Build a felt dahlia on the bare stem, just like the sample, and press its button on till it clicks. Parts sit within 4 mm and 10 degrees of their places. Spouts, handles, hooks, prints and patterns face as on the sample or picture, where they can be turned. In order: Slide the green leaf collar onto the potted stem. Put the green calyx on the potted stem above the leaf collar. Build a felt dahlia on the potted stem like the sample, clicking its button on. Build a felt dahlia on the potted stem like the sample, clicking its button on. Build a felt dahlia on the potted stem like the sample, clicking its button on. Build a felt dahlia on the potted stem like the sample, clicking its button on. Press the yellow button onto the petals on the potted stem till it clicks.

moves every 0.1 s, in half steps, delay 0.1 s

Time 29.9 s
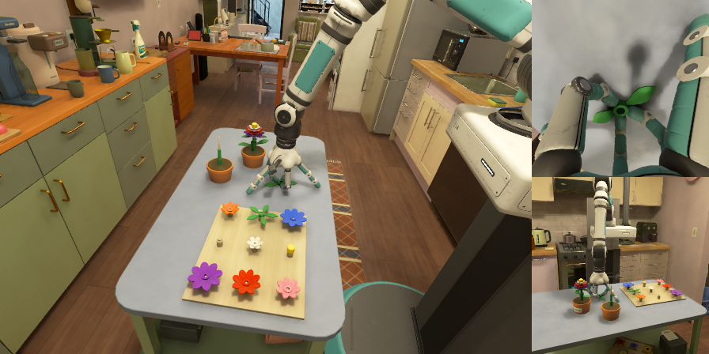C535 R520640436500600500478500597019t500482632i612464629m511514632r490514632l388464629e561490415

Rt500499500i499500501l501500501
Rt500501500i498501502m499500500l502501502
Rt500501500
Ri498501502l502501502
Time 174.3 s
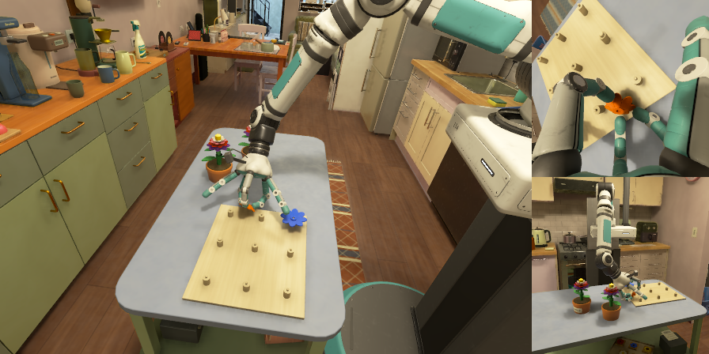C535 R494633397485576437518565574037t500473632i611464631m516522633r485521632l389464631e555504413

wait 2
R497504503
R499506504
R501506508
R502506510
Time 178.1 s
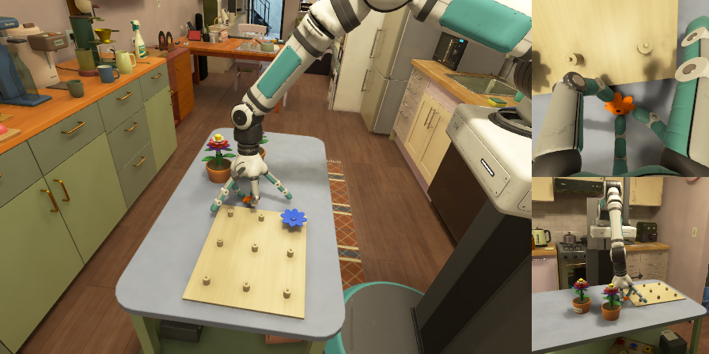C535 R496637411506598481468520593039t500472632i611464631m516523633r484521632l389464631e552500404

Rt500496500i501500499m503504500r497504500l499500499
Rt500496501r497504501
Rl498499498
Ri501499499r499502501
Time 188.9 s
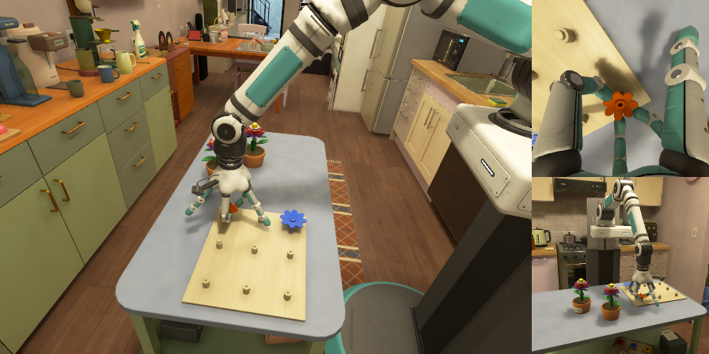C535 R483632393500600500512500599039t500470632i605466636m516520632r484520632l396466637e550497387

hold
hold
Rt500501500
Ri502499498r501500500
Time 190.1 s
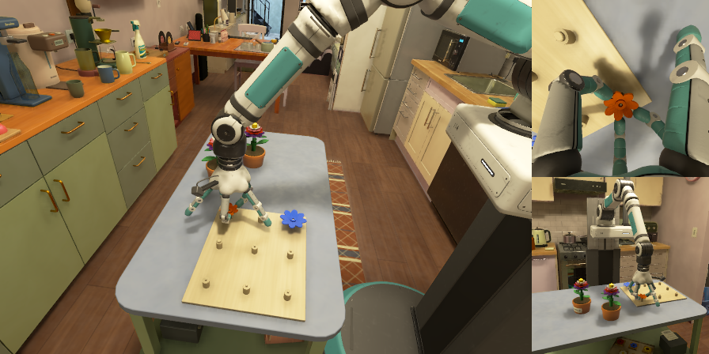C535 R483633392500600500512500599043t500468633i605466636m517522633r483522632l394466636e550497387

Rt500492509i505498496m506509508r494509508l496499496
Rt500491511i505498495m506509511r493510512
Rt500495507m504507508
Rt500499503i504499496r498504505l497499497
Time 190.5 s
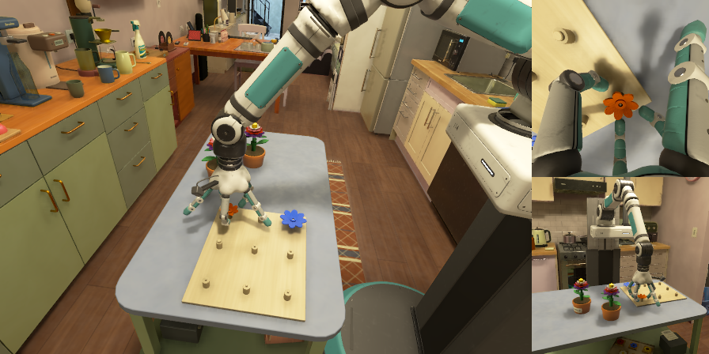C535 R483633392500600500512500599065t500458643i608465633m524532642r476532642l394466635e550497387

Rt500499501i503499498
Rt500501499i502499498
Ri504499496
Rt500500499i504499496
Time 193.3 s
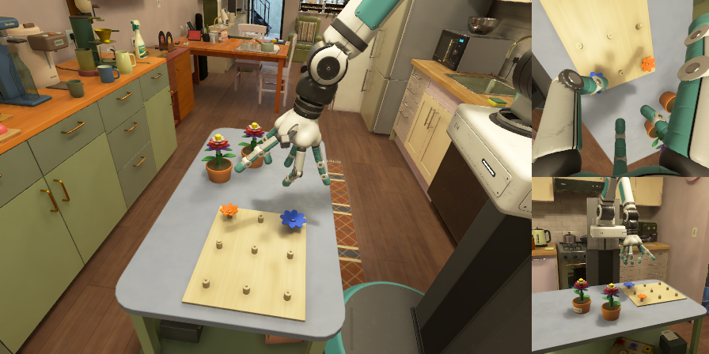C535 R515593387476597502479493597069t500458645i613464629m525534644r475534645l395466636e587453382

hold
R497504503500500500500
hold
hold
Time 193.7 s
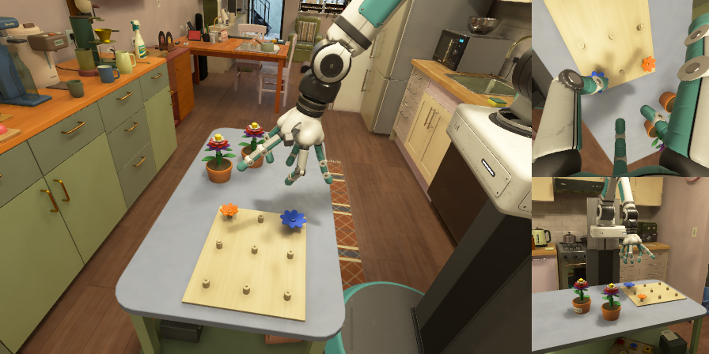C535 R516593387476597501478493597069t500458645i613464629m525534644r475534645l395466636e589452382

hold
hold
hold
hold
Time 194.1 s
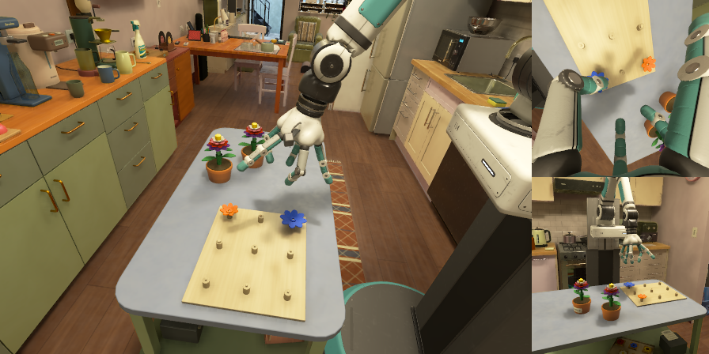C535 R516593387476597501478493597069t500458645i613464629m525534644r475534645l395466636e589452382

R497502503
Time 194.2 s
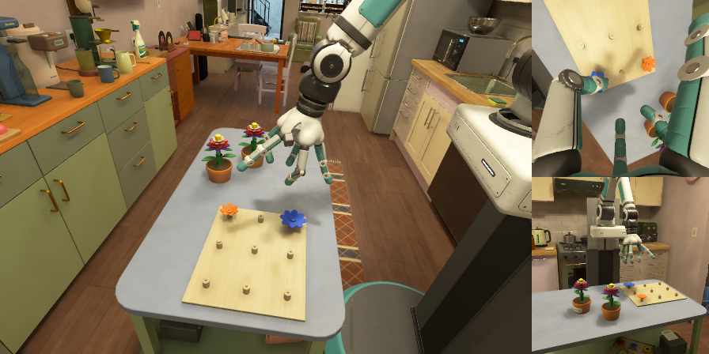C535 R516593387476597501478493597069t500458645i613464629m525534644r475534645l395466636e589452382

done
